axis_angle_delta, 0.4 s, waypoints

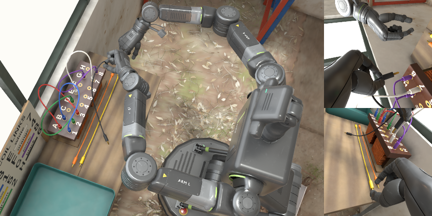R 561 -261 95, -9 23 -97, 56 82 14, 7, tips 15 31 124, 15 63 125, 6 44 74, -10 40 66, -21 39 59. L 616 -140 232, 80 2 -60, -3 100 0, 0, tips 15 -38 124, 16 -57 125, 6 -44 67, -10 -42 60, -21 -40 54. Base. Camera 341 439 1509, 1 -35 -94, -94 -32 10

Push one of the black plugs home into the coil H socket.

right position: 0.0 0.0 0.0; gripper: 0.7; thumb: 0.0 0.0 0.0; index: 0.0 0.1 0.0; middle: 0.0 0.0 0.0; ring: 0.0 0.0 -0.1; little: 0.0 0.0 0.0
left position: 1.1 -1.0 -2.5; thumb: 0.0 -0.6 -0.2; index: 0.1 0.5 -0.2; middle: 0.0 0.0 0.0; ring: 0.0 0.1 0.1; little: 0.0 0.0 0.0
base: 0.0 0.0 0.0
